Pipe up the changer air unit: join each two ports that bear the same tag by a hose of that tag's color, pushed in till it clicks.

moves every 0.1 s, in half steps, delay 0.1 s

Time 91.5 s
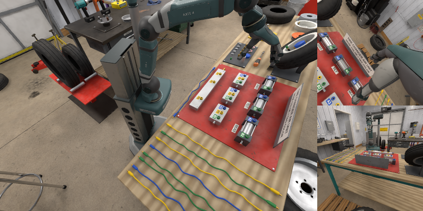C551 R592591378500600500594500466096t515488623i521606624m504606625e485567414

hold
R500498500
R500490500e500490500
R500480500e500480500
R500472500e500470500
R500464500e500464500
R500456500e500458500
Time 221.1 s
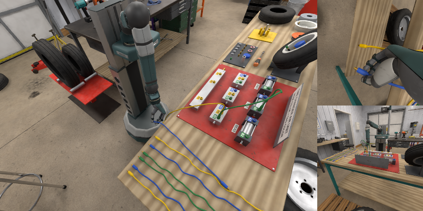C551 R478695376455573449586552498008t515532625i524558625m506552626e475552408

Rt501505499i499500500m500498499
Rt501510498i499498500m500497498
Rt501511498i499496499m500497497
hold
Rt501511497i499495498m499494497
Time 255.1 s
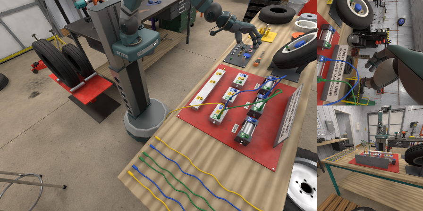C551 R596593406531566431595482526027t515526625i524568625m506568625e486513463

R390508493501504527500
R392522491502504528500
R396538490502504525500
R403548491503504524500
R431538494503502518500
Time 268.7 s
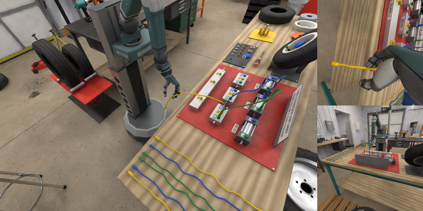C551 R504664402469581450593536501035t515522624i524572625m506572625e483523438

R498502499502502501500
R487514491506512500500
R472528487508520499500
R460548495510522501500
R455564509509518502500
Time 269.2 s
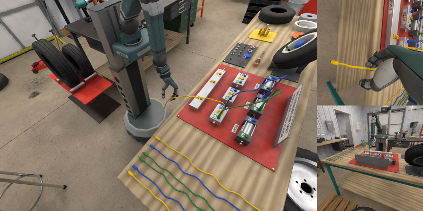C551 R500668401465583456593536494035t515522624i524572625m506572625e483525435

R457570526505506504500
R459572539502498504500
R462572547499492504500
R464570551496488505500
R470564548496488505500
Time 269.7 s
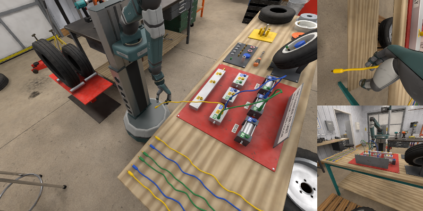C551 R489687409461583459592540494035t515522624i524572625m506572625e488541422

R474556543497490503500
R480544533497492503500
R486530522499494502500
R492514512
hold
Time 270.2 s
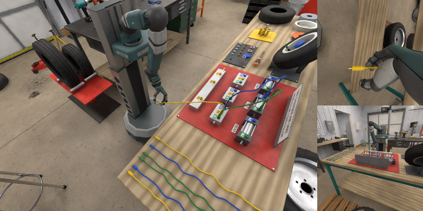C551 R483699418462581455591542499035t515522624i524572625m506572625e493558415

hold
hold
R502498507502496501500t500488500i500512500m500512500
R504496514500492503500t500487500
R504492520500488503500m500510500
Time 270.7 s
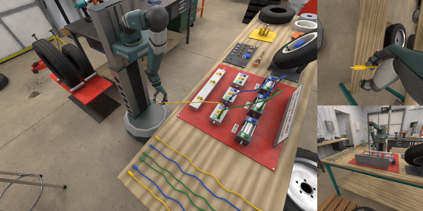C551 R484698419463581454591542501046t515517624i524578626m506578625e494559415

R505490522502486504500m500504500
R506490524502486504500
R505492522502486504500
R504494517500490503500
R504496511500492503500
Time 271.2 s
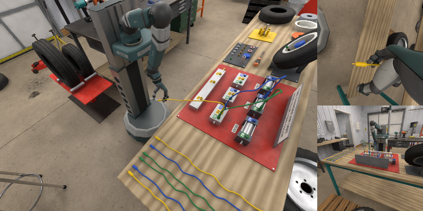C551 R485696425466580450588546512060t515509624i524584625m506584625e498557419

hold
R500500503500500500500
hold
hold
hold
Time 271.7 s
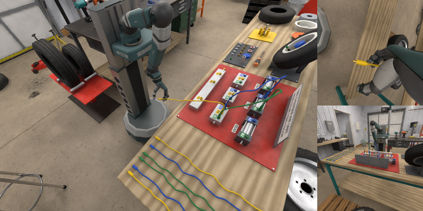C551 R485696426466580450588546514060t515509624i524584625m506584625e499557420

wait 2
R508510497497498497500
R515524492492498493500
R522540487488496490500
R527548484485496487500
R535548480483494486500
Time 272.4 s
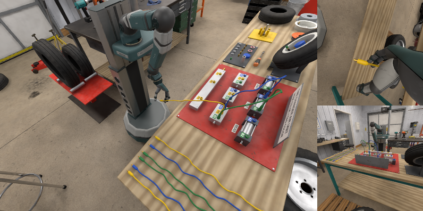C551 R488701424470578445589543513060t515509624i524584625m506584625e501564419

R539544479483494486500
R544538477485496484500
R546530474485496484500
R549524471485496484500
R550520469486496485500
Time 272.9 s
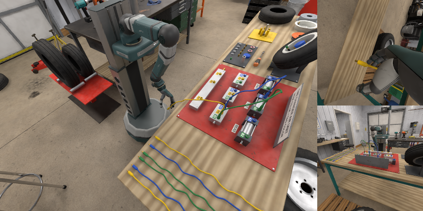C551 R499711417483573434594533512060t515509624i524584625m506584625e506580419

R547516472488496487500
R542512475489496488500
R534508482492498491500
R523506488495498493500
R512502495
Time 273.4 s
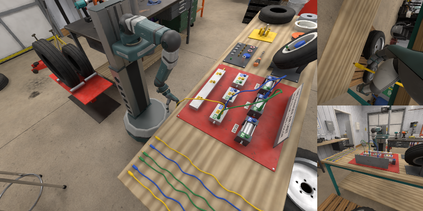C551 R510715409493567426597523511060t515509624i524584625m506584625e509587421

R504500498498500499500
hold
hold
hold
hold
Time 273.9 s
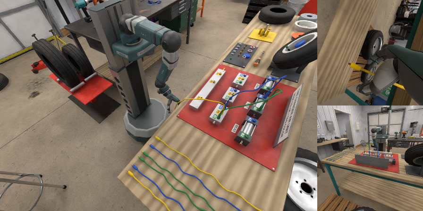C551 R512715409494566425597522511060t515509624i524584625m506584625e509588421

hold
hold
hold
hold
hold
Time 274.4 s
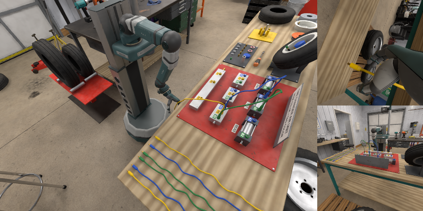C551 R512715409494566425597522511060t515509624i524584625m506584625e509588421

hold
Rt500503500i500499500m500499500
R499504504497500497500t500513500i500488500m500488500
R496508507497500495500t500513500
R495514512494500492500t500506500i500493500m500492500
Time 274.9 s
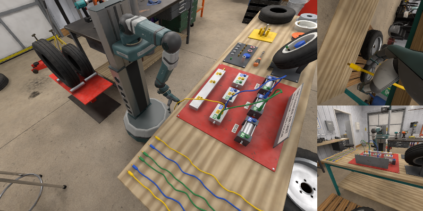C551 R512716409495565424597521511047t515516624i524578626m506578626e509589422

R494516513493500489500t500505499i499498499m500498499
R494516513493500489500t500502500i500497500m500497500
R494514510495500490500t500504499m500497499
R496510507495500493500t501510498i499493499m500493498
R498506506497500495500t500502500i500499500m500499500
